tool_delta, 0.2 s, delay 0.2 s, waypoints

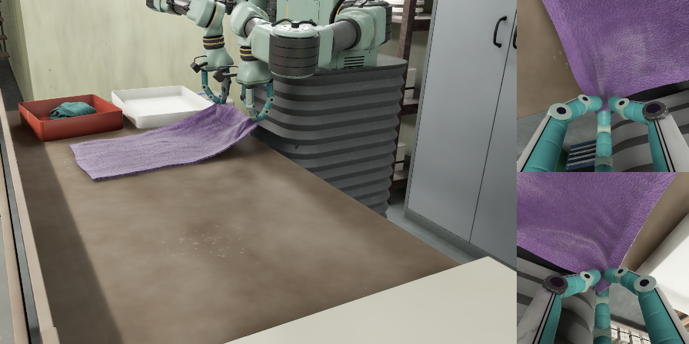R -101 346 1443, 12 99 7, -43 -1 90, 3, tips 0 -12 146, 10 4 146, -5 2 147. L 7 347 1268, 11 99 7, -64 2 77, 6, tips 0 16 145, 10 -4 146, -7 -2 147. Base. Camera 440, 1 37 93, 100 -2 0

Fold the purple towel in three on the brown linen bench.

R479505442497488530506t500515492i478489485m522487483 L478500442504488479501t500486493i478511486m524511483 B500500500
